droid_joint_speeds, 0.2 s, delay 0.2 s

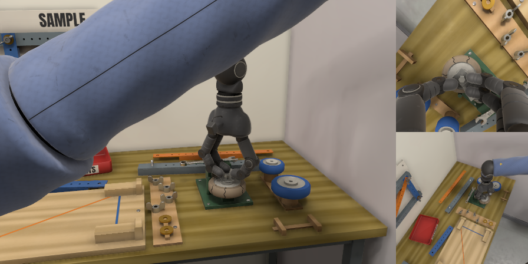R joints 20 123 -30 119 -68 23 76, 416 -715 71, -1 0 -100, 83 55 -1, 14, tips 0 -19 159, 15 17 160, -15 17 160. Torso joints 467. Base. Camera -316 -415 434, 91 -28 -30, -30 -95 -2

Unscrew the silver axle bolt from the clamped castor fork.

[-0.01, -0.02, 0.01, -0.02, -0.02, 0.00, 0.12, 0.97, 0.000, 0.029, -0.001, 0.000, -0.027, -0.001, 0.000, -0.026, 0.000, 0.000, 0.000, 0.000, 0.00]
